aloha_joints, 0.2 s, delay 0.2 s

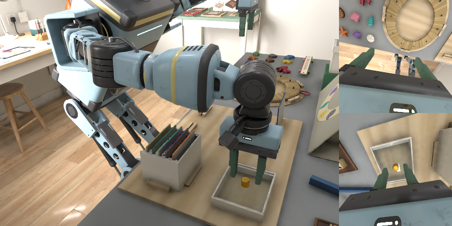R joints 126 38 -98 46 -84 89 -83, 665 -419 65, 0 1 -100, -100 -1 0, 42. L joints 150 51 -97 109 -69 98 -122, 469 249 211, 0 0 -100, 0 -100 0, 110. Torso joints 329. Base. Camera 764 -897 474, -44 76 -48, 88 48 -5
[2.616, 0.889, -1.696, 1.895, -1.204, 1.711, -2.127, 1.00, 2.208, 0.664, -1.705, 0.807, -1.459, 1.545, -1.441, 0.39, 0.329, 0.000, 0.000, 0.000]

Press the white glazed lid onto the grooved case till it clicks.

[2.616, 0.889, -1.696, 1.895, -1.204, 1.711, -2.127, 1.00, 2.173, 0.667, -1.705, 0.814, -1.465, 1.509, -1.437, 0.39, 0.329, 0.000, 0.000, 0.000]
